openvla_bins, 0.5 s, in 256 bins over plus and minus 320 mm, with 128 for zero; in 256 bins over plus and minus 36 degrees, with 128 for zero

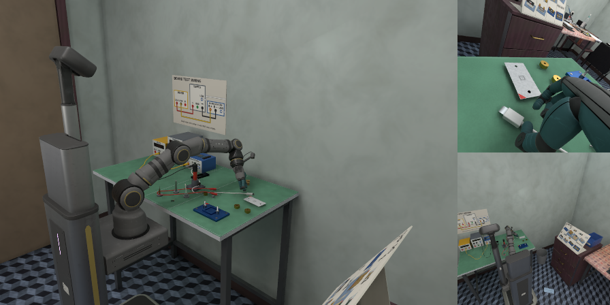R 79 173 1530, 30 92 24, -14 29 -95, 13, tips 15 21 91, 14 57 92, 6 36 62. Base. Camera 649, 2 -95 -30

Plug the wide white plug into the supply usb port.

131 135 130 128 129 126 41 128 128 128 128 128 128 128 128 128 128 128 128
